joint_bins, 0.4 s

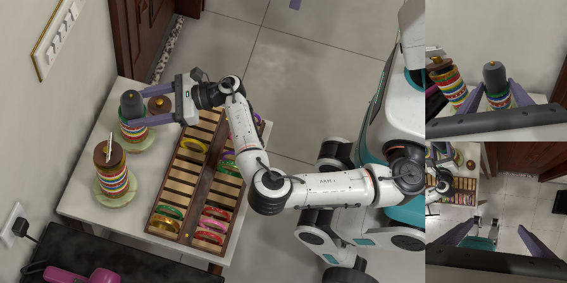R joints 150 13 -116 60 145 -113 45, 408 -109 397, 0 0 -100, 0 -100 0, 128. L joints 97 31 -104 92 24 -79 -83, 714 230 146, 87 36 -34, 38 -93 -1, 70. Torso joints 216. Base. Camera 337 941 1531, 10 -45 -89, -94 -33 6

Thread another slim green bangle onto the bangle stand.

128 128 128 128 128 128 128 255 127 128 128 128 127 128 129 173 128 128 128 128
